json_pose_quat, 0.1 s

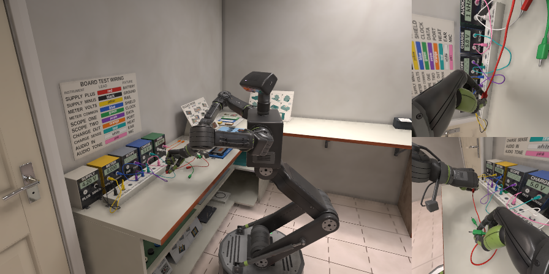R 366 -10 90, -34 52 -78, 83 55 0, 0, tips 15 37 123, 16 59 125, 7 45 63, -10 43 56, -22 42 51. L 485 189 91, 49 49 -72, -78 62 -10, 1, tips 15 -35 125, 16 -56 126, 6 -45 63, -10 -42 56, -22 -41 51. Base. Camera 90 1328 665, 16 -93 -32, -99 -16 -2
{"right": {"position": [0.366, -0.010, 0.090], "rotation": [0.291, -0.447, -0.832, -0.155], "gripper": 0.000, "thumb": [0.015, 0.037, 0.123], "index": [0.016, 0.059, 0.125], "middle": [0.007, 0.045, 0.063], "ring": [-0.010, 0.043, 0.056], "little": [-0.022, 0.042, 0.051]}, "left": {"position": [0.485, 0.189, 0.091], "rotation": [0.354, -0.420, 0.828, 0.118], "gripper": 0.001, "thumb": [0.015, -0.035, 0.125], "index": [0.016, -0.056, 0.126], "middle": [0.006, -0.045, 0.063], "ring": [-0.010, -0.042, 0.056], "little": [-0.022, -0.041, 0.051]}, "base": [0.000, 0.000, 0.000]}

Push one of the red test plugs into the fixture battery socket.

{"right": {"position": [0.356, -0.052, 0.087], "rotation": [0.304, -0.442, -0.829, -0.158], "thumb": [0.016, 0.050, 0.119], "index": [0.018, 0.045, 0.120], "middle": [0.007, 0.045, 0.062], "ring": [-0.010, 0.043, 0.055], "little": [-0.021, 0.041, 0.052]}, "left": {"position": [0.485, 0.188, 0.092], "gripper": 0.000, "thumb": [0.017, -0.053, 0.119], "index": [0.019, -0.040, 0.119], "little": [-0.021, -0.041, 0.051]}}
